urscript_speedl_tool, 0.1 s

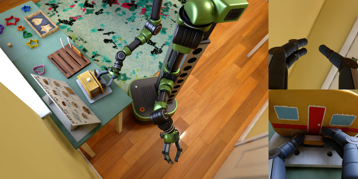R -166 1122 661, -80 31 -52, -58 -18 79, 40, tips 0 -29 146, 12 27 147, -12 29 147. L 268 958 115, 7 36 -93, 91 36 21, 24, tips 0 21 145, 12 -20 147, -12 -20 147. Base. Camera 1927, 6 88 47, 100 -7 0

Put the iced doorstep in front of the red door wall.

speedl(in_tool([-0.011, -0.004, 0.005, 0.00, 0.00, 0.00]), a=5) # right
rq_move(206) # right
set_thumb([0.000, 0.000, 0.000]) # right
set_index([0.000, 0.000, 0.000]) # right
set_middle([0.000, 0.000, 0.000]) # right
speedl(in_tool([0.000, 0.000, 0.000, 0.00, 0.00, 0.00]), a=5) # left
rq_move(208) # left
set_thumb([0.000, 0.000, 0.000]) # left
set_index([0.000, 0.000, 0.000]) # left
set_middle([0.000, 0.000, 0.000]) # left
set_base([0.000, 0.000, 0.00])
